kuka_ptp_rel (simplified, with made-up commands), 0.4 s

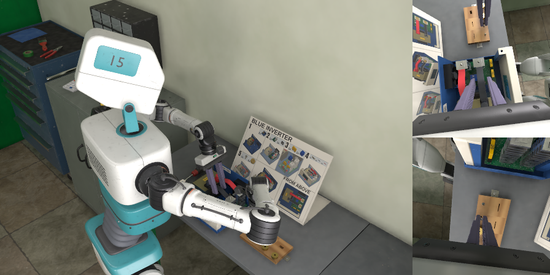R joints 87 62 -110 116 -102 71 -43, 384 -281 43, 0 0 -100, 98 18 0, 8. L joints 68 20 -79 109 -110 83 5, 383 -37 112, 5 -28 -96, -98 -18 0, 35. Torso joints 377. Base. Camera -339 -1123 1285, 43 69 -58, 84 -55 -4

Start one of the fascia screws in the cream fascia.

R: PTP_REL {A1 7.52, A2 -0.33, A3 4.51, A4 5.27, A5 7.56, A6 8.61, A7 3.42}
R: GRIP(0.2)
L: PTP_REL {A1 2.55, A2 1.49, A3 2.86, A4 3.36, A5 2.46, A6 4.72, A7 9.71}
L: GRIP(20.1)
SET_torso({t1 -1.9})
